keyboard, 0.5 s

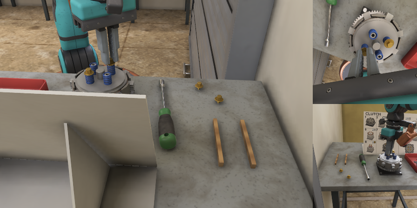R -95 274 519, 0 100 0, -82 0 -57, 9. Camera 391, 0 61 79, 100 0 0

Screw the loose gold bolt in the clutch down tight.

> q46 z15
